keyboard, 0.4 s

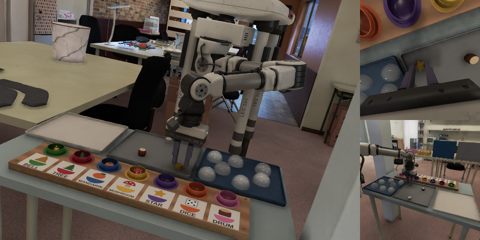R 70 384 768, 0 100 0, -95 0 32, 25. Base. Camera 411, 6 32 95, 98 -17 0

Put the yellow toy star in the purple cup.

> a12 r40 s40 q8 x1
